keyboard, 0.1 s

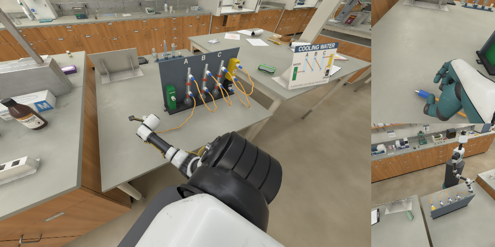R -279 659 518, -46 89 -5, -12 0 99, 14, tips 17 26 107, 17 68 108, 6 44 74, -10 40 66, -21 39 59. Base. Head -55 49. Camera 709, 1 76 65, 100 -2 0

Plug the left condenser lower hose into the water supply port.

> a1 f1
